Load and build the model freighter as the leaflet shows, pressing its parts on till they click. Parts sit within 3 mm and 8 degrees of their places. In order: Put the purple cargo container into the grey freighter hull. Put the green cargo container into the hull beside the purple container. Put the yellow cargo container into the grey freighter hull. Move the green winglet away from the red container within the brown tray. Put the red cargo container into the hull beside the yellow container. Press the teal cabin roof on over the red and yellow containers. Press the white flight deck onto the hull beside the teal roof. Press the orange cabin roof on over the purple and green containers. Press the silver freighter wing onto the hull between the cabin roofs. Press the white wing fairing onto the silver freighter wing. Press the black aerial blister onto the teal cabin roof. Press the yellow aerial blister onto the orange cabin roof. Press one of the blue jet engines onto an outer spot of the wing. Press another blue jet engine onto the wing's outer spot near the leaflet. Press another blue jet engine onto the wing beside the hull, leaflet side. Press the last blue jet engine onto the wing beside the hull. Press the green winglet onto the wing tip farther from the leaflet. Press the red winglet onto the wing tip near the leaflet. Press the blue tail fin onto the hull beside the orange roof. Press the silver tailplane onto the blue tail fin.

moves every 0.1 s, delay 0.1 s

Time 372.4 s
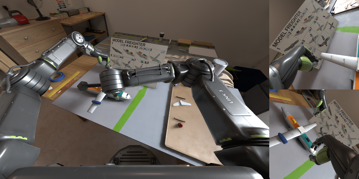C549 R478595324500600500489500599024t515527624i524566626m506566626r491540566l478539559e556552315 L449595386501600500415501448000t515458624i524450625m506450625r490458560l479460555e408556304 E500549

R546499504
R555499505500501500500e554500489
R560499505e561498483
R562499505500501500500e563499475
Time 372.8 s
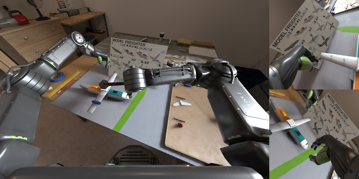C549 R497595326500600500490500599024t515527624i524566626m506566626r491540566l478539559e576553312 L449596386501600500415501448000t515458624i524450625m506450625r490458560l479460555e408556304 E500549

R562499505
R562499506500501500500
R562501506499502500500
R561499506 L500499499
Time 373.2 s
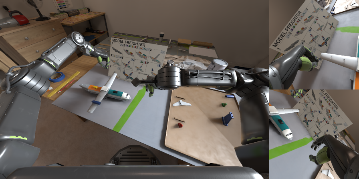C549 R524595329500600500491500600024t515527624i524566626m506566626r491540566l478539559e604553299 L448595386501600500415501448000t515458624i524450625m506450625r490458560l479460555e407556304 E500549

R562499506500501499500
R562499505500501500500e538496446
R562499505500502500500e532495445
R561499506
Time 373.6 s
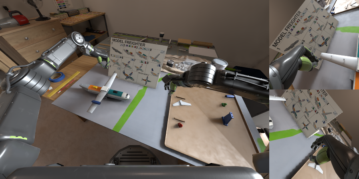C549 R551595332500600500493500600024t515527624i524566626m506566626r491540566l478539559e624552276 L448595386500600500415501448000t515458624i524450625m506450625r490458560l479460555e407556304 E500549

R561499506500501500500
R561500506500502500500
R561499506
R561499506
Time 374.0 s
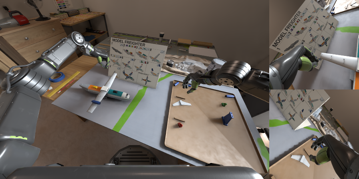C549 R579595335499600500496500600024t515527624i524566626m506566626r491540566l478539559e633552255 L448595386500600500415501448000t515458624i524450625m506450625r490458560l479460555e407556304 E500549

R561499506500501499500
R561499506
R561499505501502500500
R561499505
